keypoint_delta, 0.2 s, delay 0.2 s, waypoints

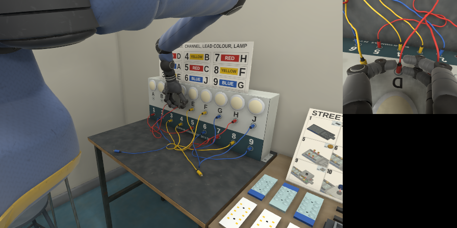R 35 350 1125, 22 95 21, -74 2 67, 11, tips 0 -18 158, 15 16 159, -15 16 159. Base. Camera 511, 0 33 94, 100 1 0

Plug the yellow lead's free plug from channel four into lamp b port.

R498500498508500492492500508t500493501i500508501m500508500 B500500500
